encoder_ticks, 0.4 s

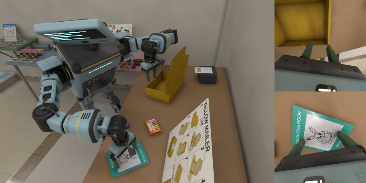R joints 122 28 -93 72 90 -85 34, 629 -190 21, 1 0 -100, 17 -98 0, 110. L joints 129 56 -79 133 103 -99 77, 380 224 137, 0 0 -100, 0 -100 0, 45. Torso joints 309. Base. Camera 1033 -352 720, -65 45 -62, 64 76 -12
3433,2367,987,2867,3068,1076,2436,110,3515,2690,1150,3556,3221,918,2928,45,309,0,0,2048

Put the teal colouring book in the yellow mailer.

3423,2375,993,2895,3059,1077,2261,110,3515,2689,1150,3554,3222,917,2927,45,309,0,0,2048
